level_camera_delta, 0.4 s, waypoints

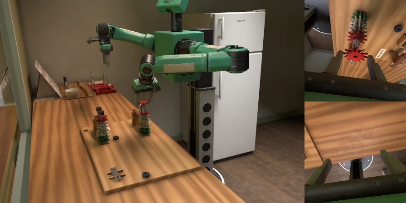R -296 270 1703, 0 100 0, -32 0 95, 110. L -58 384 1263, -16 89 43, -93 2 -38, 55. Base. Camera 580, -1 30 96, 100 4 0

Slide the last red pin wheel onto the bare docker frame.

R500500500500500500500 L502514498500500500490 B500500500
